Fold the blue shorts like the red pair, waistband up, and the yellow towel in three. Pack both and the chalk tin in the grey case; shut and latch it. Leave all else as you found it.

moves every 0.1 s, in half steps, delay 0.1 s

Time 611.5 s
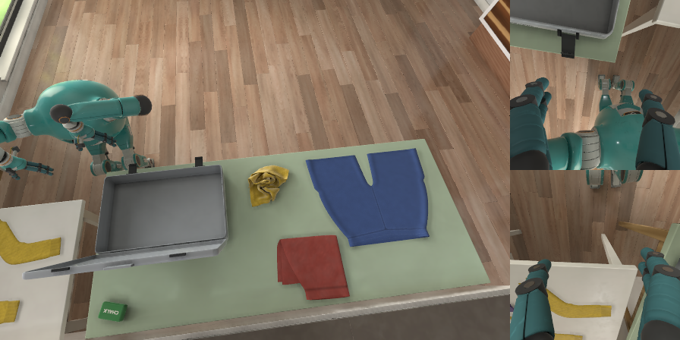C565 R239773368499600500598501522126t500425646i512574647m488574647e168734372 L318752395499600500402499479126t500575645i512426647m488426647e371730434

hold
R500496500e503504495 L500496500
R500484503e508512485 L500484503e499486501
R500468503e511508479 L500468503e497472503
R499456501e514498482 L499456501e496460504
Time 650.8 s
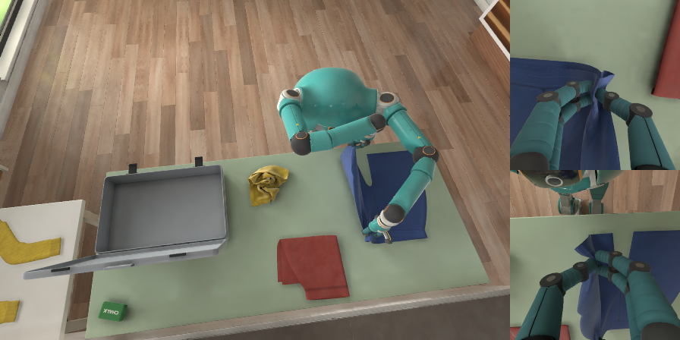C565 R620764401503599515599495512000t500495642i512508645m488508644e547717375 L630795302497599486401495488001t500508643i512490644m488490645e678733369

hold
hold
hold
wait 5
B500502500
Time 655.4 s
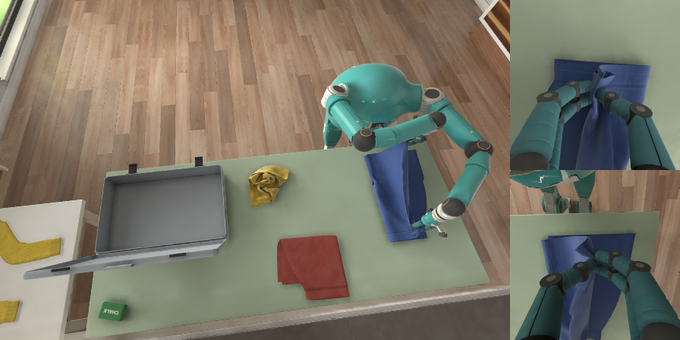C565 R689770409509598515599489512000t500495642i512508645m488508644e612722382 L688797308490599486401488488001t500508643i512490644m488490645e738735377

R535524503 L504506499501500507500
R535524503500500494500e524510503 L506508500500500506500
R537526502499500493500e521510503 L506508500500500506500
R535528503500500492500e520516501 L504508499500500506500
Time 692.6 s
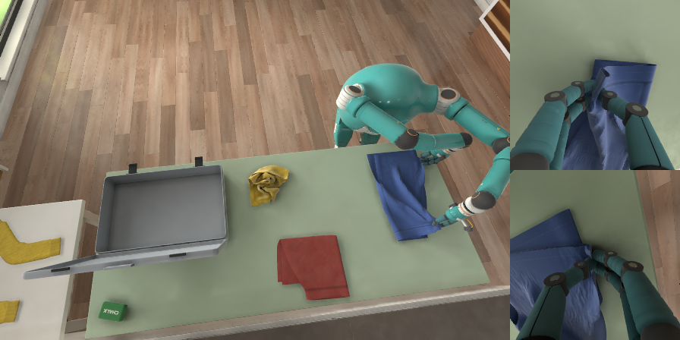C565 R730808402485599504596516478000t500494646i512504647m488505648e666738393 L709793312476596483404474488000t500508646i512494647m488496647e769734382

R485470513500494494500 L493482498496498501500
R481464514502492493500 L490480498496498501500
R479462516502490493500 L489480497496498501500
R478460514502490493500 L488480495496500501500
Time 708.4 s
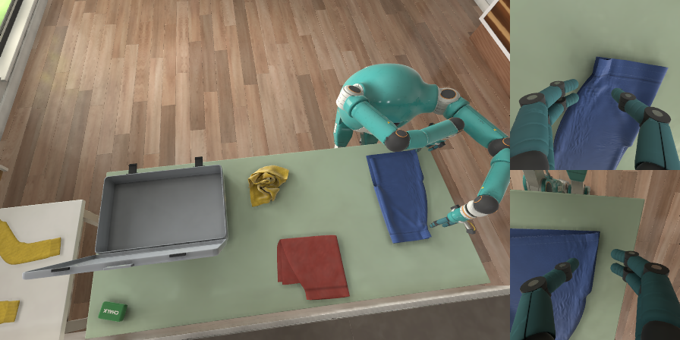C565 R722790411505600506597494524047t500467646i512531647m488531647e649728385 L710789312483598491405482476048t500533645i512468646m488468646e762733379

R462480469497470503500t500498500i500502500m500502500e464488489 L518482532506470495500t500502500i500498500m500498500
R454484466496472501500t500498500m500502500e457490488 L516486536506472495500i500498500m500498500
R448486463496472501500t500497500i500502500m500502500e450494486 L516486539506472495500t500502500i500498500m500497500
R447488462497472503500m500502500 L515490541506472495500t500502500m500498500
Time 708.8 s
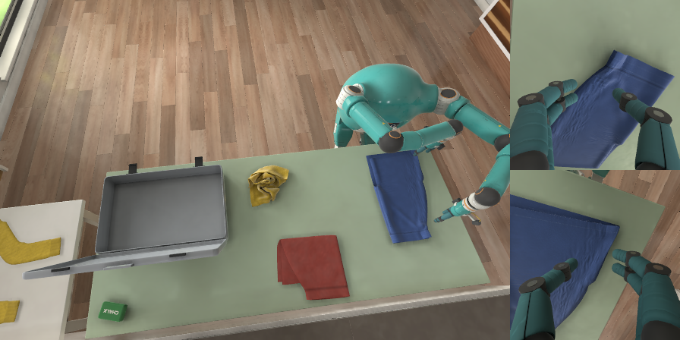C565 R713786404503600505589495545051t500466646i512533647m488533647e641726382 L714786320490599492412487455052t500535645i512466646m488466646e767729382

R448488463497472503500t500497500i500503500m500502500 L512490540506472495500t500502500i500498500m500498500
R447490462496472501500t500498500m500502500 L510492542507474493500t500502500
R447490462496472501500t500498500i500503500m500503500 L508492542506474495500t500502500i500497500m500498500
R447494462497472503500 L506494543506472495500t500502500i500498500
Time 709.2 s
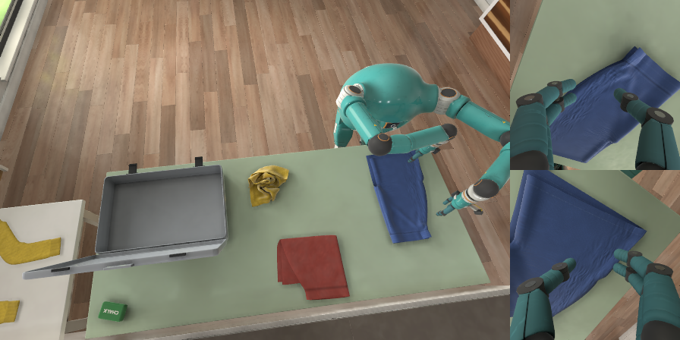C565 R701784395501600502578498563056t500463646i512536647m488535646e629726379 L717784329496600495422494437055t500537645i512464646m488464646e771726385

R451496463497472503500t500498500i500502500m500503500 L505496544507470496500t500502500i500497500m500497500
R455496465497470503500i500502500 L500498543507470496500m500498500
R461498465497470500500t500498500i500502500m500502500 L496498541504470496500t500502500i500498500m500498500e506484510
R465500467500470500500t500498500i500502500e463500501 L495500539503470497500
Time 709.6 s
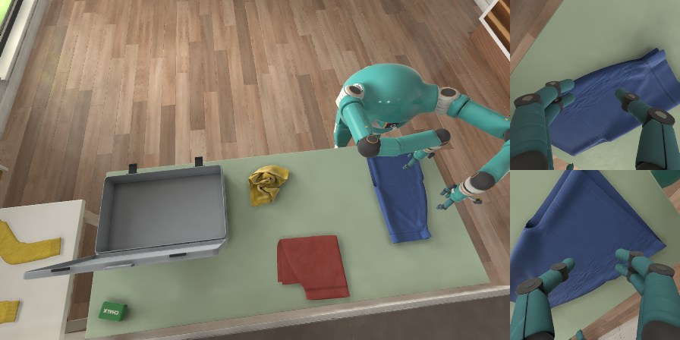C565 R691783387500600500562500579060t500461645i512538647m488538646e618728378 L718783339500600499438499421060t500539645i512462646m488462646e775723388

R468500470500470500500t500498500i500502500m500502500e469502501 L495500539500470500500t500502500i500498500m500498500
R469500468499468501500t500498500 L493500541500470500500
R469502468499468501500t500498500i500502500m500502500 L493502541500468500500t500502500i500498500m500498500
R471502470500470500500 L492504542501468501500m500498500
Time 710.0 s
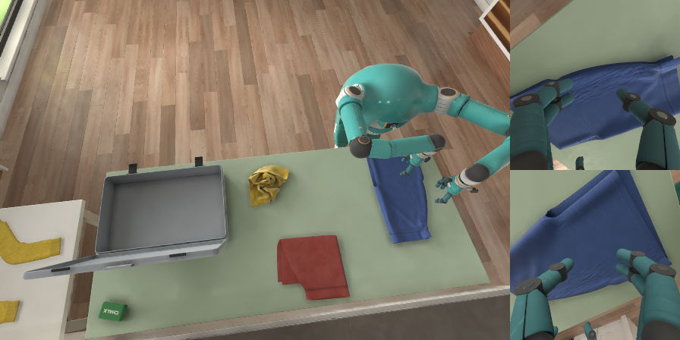C565 R684783380500600500541500591063t500459645i512539647m488540646e610729378 L716783348501600500458500409063t500540645i512460646m488461646e777721390

R471502470500470500500t500498500i500502500m500502500 L492504542501470501500t500502500i500498500m500498500
R473504470500470500500i500502500 L490504543500470500500t500502500m500498500
R473506470500470500500t500498500i500502500m500502500 L490504543500468500500t500503500i500498500m500498500
R476506470500468500500i500502500m500502500 L488506543500468500500t500502500e505488509
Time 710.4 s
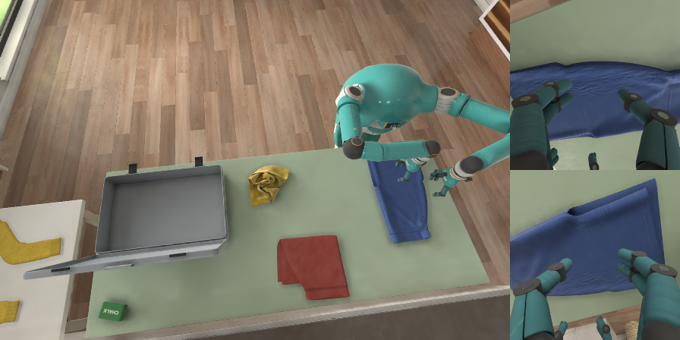C565 R678784374500600500519500598067t500458645i512541647m488541646e604732378 L714784357500600500481500402067t500542645i512459646m488459646e780720393

R478508472500468500500t500498500i500502500m500502500 L488508543500470500500t500502500i500498500m500498500e504488507
R480510475499472501500 L486508539500472500500e501492504
R482510476499476501500i500502500m500502500 L488508535501474501500i500498500m500498500
R486508481500480500500t500499500i500501500m500501500 L488508529501480501500
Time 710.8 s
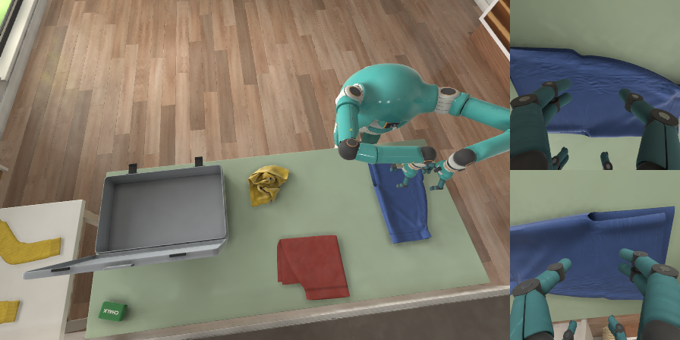C565 R673786368500600500497500600070t500456645i512543647m488543646e600734379 L712786366501600500503500400070t500544645i512457646m488457646e780718394

R491504487500486500500 L490506522500486500500
R495504494500492500500 L495504512500492500500
R499502499
hold
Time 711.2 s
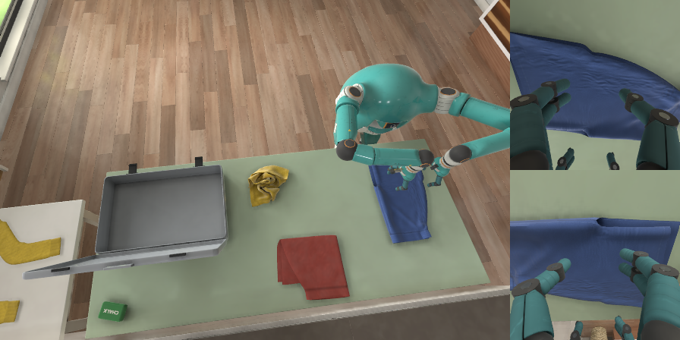C565 R671787365500600500488500599071t500455645i512544647m488544646e598736379 L710787370500600500513500401071t500544645i512456646m488456646e780717394

hold
R501508499 L499506499
R501516499 L499516499
R500524497 L500524497
R502530496 L499530496
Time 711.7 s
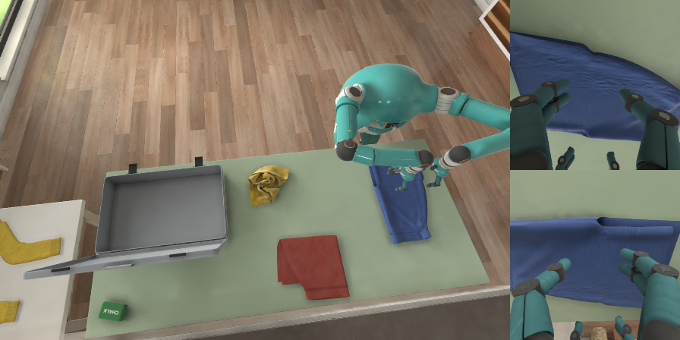C565 R671788365500600500488500599071t500455645i512544647m488544646e598737378 L710788370500600500513500401071t500544645i512456646m488456646e780718394

R503536497 L499534496500502500500
R503538497e506514498 L499538496
R503540497 L499540496
R503540495 L499540496
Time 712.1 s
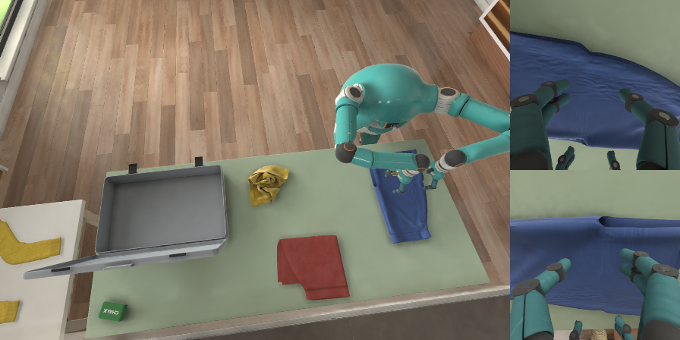C565 R672796364500600500488500599071t500455645i512544647m488544646e599740378 L710796369500600500512500401071t500544645i512456646m488456646e779721392

R502538496 L499536496
R502532496 L499530496
R503524497 L500524497
R501518499 L501520499
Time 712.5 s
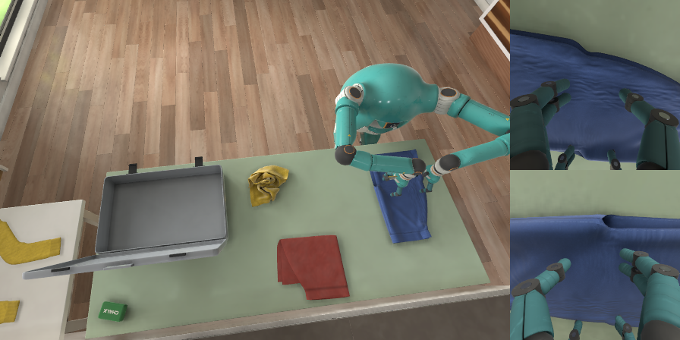C565 R672804364500600500488500599071t500455645i512544647m488544646e599745378 L710803368500600500512500401071t500544645i512456646m488456646e778725390

R500510500 L500510500
hold
hold
hold
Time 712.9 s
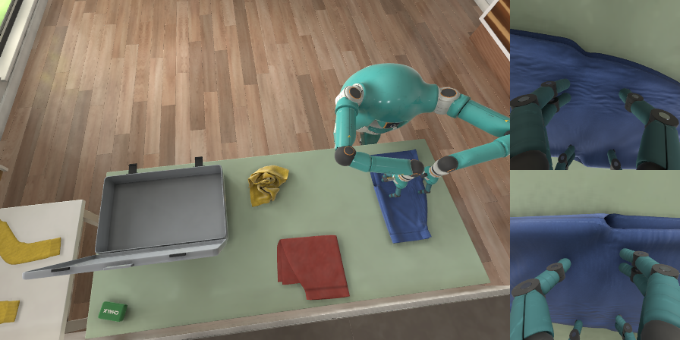C565 R672806363500600500488500599071t500455645i512544647m488544646e600746378 L710806368500600500512500401071t500544645i512456646m488456646e778726389

R500502500 L500502500
R500504500 L500504500
R500508500 L500506500
R500508500 L500508500
R500508500 L500508500
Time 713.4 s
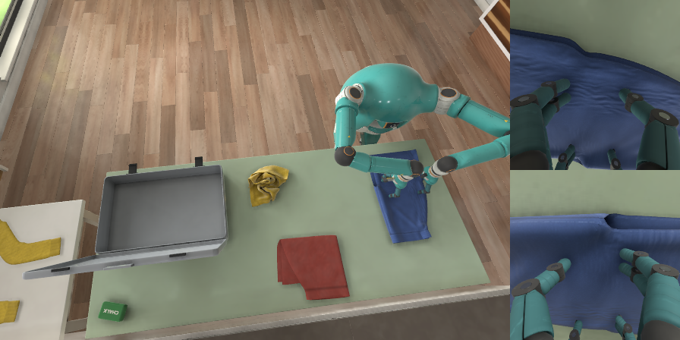C565 R672807363500600500488500599071t500455645i512544647m488544646e599747378 L710807368500600500512500401071t500544645i512456646m488456646e778726389

R500508500 L500506500
R500508500 L500506500
R500508500 L500508500
R500508500 L500508500
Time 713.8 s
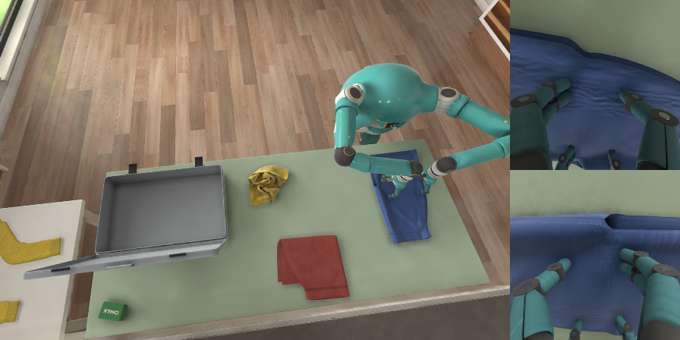C565 R673808363500600500488500599071t500455645i512544647m488544646e600748377 L710808368500600500512500401071t500545645i512456646m488456646e778727389

hold
Ri500501500
Rm500501501 Lt500501501i500499501m500499501
Rt500499500
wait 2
Rt500503500i500498500m500498500 Lt500498499i500502500m500502500
Rt500508500i500494500m500494500 Lt500491499i500507500m500507500
Rt500514499i500490500m500490499 Lt500485498i500512499m500512499
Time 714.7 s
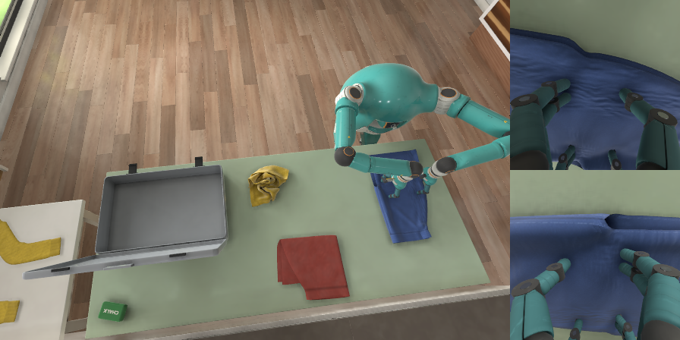C565 R673808363500600501488499599072t500455645i512544646m488544647e600748377 L710809368500600501512501401071t500545646i512456647m488456646e778727389

Rt500513499i500489500m500489500 Lt500485498i500513499m500513499
Rt500513498i500488499m500488499 Lt500488498i500513499m500513499
R499508499t500508499
Rt500504500 Lt500497500i500505500m500505500
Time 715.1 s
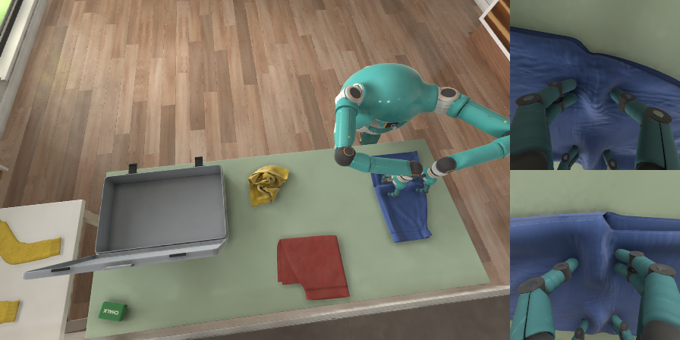C565 R673809364500600501488499599050t500468645i512535646m488535646e600748377 L709809368500600501512501401046t500530644i512467646m488467645e778728389

Rt500497501i500499501m500500501 Lt500504502i500499501m500499501
Rt500492501i500504501m500504501 Lt500509502i500494501m500494501
Rt500491501i500506501m500506501 L502506496t500510501i500493501m500493501
R499508499499500501500t500491501i500506501m500506501 Lt500509501i500492501m500492501
